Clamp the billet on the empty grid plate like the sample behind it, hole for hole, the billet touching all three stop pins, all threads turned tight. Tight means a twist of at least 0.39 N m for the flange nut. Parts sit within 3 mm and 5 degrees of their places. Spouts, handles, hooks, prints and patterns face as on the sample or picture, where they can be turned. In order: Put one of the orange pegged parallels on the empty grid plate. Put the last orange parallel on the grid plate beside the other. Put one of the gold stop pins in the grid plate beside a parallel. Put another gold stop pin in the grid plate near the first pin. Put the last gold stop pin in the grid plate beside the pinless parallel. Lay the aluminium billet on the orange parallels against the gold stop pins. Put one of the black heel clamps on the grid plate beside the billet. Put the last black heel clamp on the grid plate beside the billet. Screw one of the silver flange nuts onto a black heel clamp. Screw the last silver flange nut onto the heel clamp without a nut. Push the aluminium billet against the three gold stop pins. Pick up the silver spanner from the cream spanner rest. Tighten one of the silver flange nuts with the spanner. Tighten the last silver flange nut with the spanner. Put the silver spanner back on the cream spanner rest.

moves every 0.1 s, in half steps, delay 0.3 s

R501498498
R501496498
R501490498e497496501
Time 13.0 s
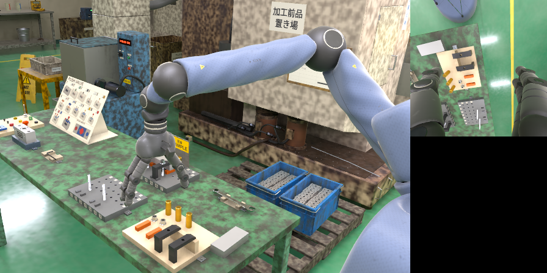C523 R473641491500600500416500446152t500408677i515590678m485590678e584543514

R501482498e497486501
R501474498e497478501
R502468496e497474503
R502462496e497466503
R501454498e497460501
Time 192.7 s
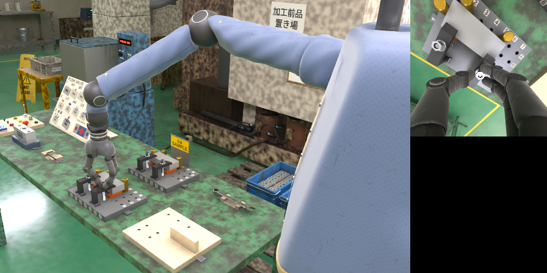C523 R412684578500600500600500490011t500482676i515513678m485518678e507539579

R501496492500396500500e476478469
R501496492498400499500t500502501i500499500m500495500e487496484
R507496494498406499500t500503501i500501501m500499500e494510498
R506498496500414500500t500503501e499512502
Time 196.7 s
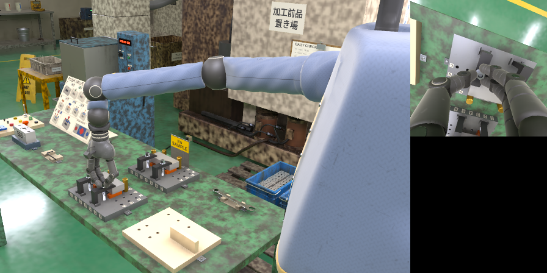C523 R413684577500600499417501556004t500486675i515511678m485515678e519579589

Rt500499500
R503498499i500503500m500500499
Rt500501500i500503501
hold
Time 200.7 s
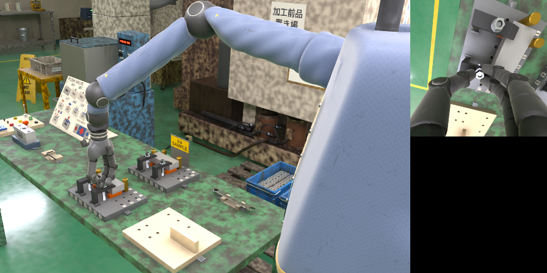C523 R412684577500600499543501590008t500483677i515516678m485513679e505533576

R499496497502560501500i500495500
R498498499502590501500t500502500i500499500m500499500
R500498500500606500500t500505498i500498498m500495498
R500498500500608500500t500508497i500497497m500492497
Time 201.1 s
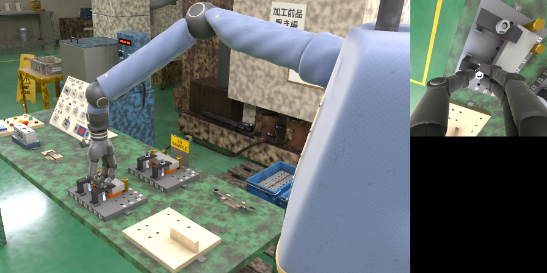C523 R412684578500600499544501590008t500482676i515511678m485513678e505534577

R500498500502608501500t500508497i500496498m500491497
R500498500502608501500i500497499
R500496500500608500500e504542506
R500496500500608500500m500490496
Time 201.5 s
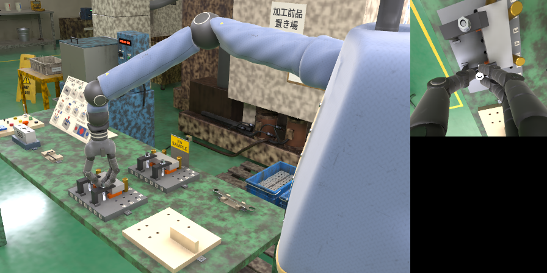C523 R412684578499600500593501536005t500483676i515508677m485514678e509542582

R500498500503608499500
R502498501503608499500
R502498501502610501500
R502498501502608501500
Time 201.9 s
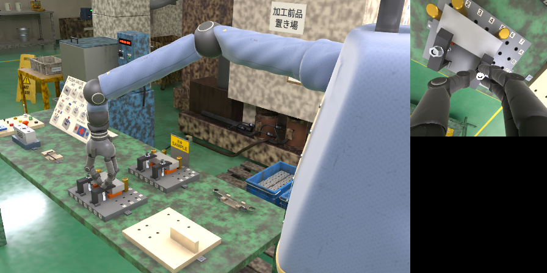C523 R412684579499600500592501461005t500484676i515508677m485514678e512550585

R503498499502608501500e502536501
R503498499502608501500
R503498499502608501500
R503498499502604501500
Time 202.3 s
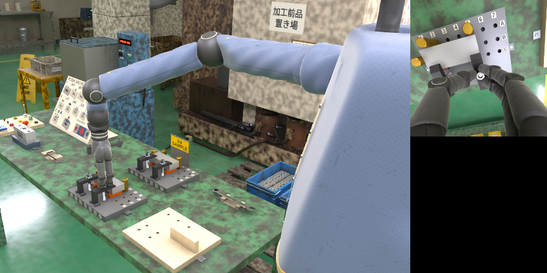C523 R413684579500600501538500407005t500485676i515509677m485515678e514558587

R503498499502604501500
R503498499502602501500e501530498
R503498499502604501500
R503498499502604501500
